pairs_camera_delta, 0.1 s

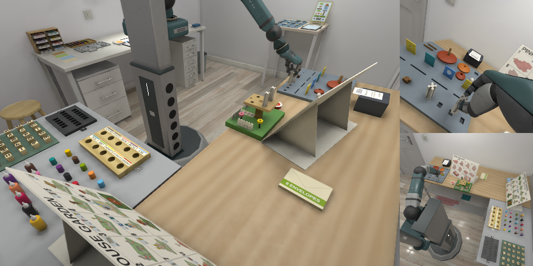R 491 -316 1129, 16 67 73, 77 38 -51, 2, tips 15 36 124, 16 62 125, 6 44 64. Base. Camera 1357, -2 -79 -62

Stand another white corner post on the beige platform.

position x=-7 y=+1 z=-25 rotation rx=+0.1 ry=+1.2 rz=+1.0 grip=-2 thumb thumb_x=+1 thumb_y=+8 thumb_z=-2 index index_x=+1 index_y=-8 index_z=-2 middle middle_x=+0 middle_y=+0 middle_z=-1 | base forward=+0 left=+0 turn_left=+0.0
